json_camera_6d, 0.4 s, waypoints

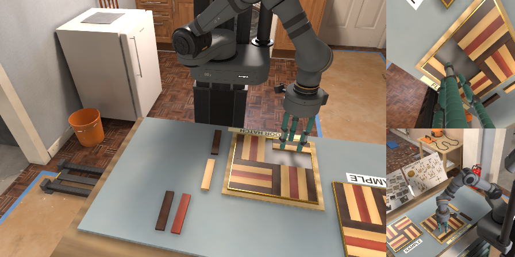R 316 47 879, 4 77 64, -27 62 -74, 44. Base. Camera 667, -4 -77 -64
{"arm": {"position": [0.316, 0.047, 0.879], "rotation": [0.963, 0.144, -0.228, -0.268, 0.620, -0.737], "gripper": 0.044}, "base": [0.000, 0.000, 0.000]}

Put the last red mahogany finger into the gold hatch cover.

{"arm": {"position": [0.210, 0.079, 0.833], "rotation": [0.749, 0.405, -0.525, -0.662, 0.491, -0.566], "gripper": 0.044}, "base": [0.000, 0.000, 0.000]}
